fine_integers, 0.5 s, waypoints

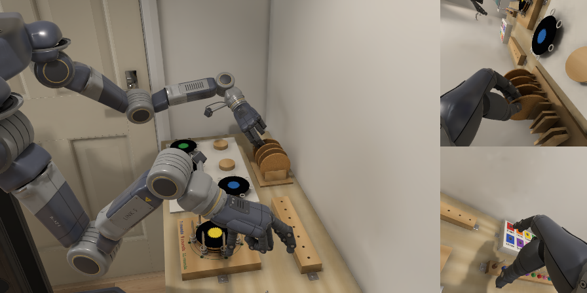R 540 -336 178, 20 -5 -98, 95 -22 21, 96, tips 15 -12 123, 24 104 125, 6 106 126, -10 41 66, -21 39 60. L 680 199 96, 56 -17 -81, 10 98 -14, 1, tips 16 -38 125, 24 -54 126, 7 -54 126, -10 -42 57, -22 -41 52. Base. Camera 402 -830 704, 12 86 -50, 99 -15 -3
54024,-33614,17784,23220,18517,1845,9600,1458,-1190,12298,2366,10430,12481,594,10643,12557,-1027,4063,6620,-2148,3905,5971,68026,19894,9561,716,25252,-2220,81,1551,-3848,12473,2426,-5425,12565,708,-5433,12590,-1028,-4171,5690,-2164,-4098,5187,0,0,0

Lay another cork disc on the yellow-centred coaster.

54012,-31972,18125,23247,18980,2118,9600,1462,-1201,12294,2373,10572,12427,590,10662,12554,-1031,4067,6639,-2120,3905,5969,65957,19880,16288,822,25243,-2253,8,1632,-4832,12154,2265,-4949,12369,643,-4910,12361,-1051,-4190,5676,-2122,-4093,5177,1,2,1
